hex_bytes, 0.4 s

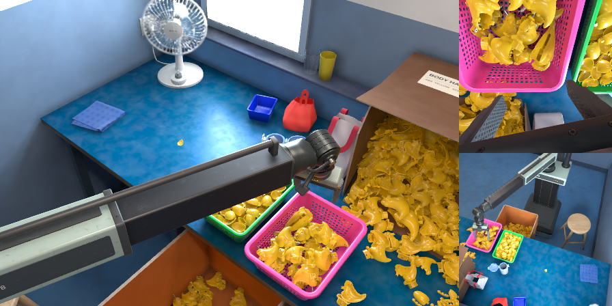R 236 882 805, 13 93 33, -91 -2 40, 94. Camera 1065, 0 67 74, 100 1 0

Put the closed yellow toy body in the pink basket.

done
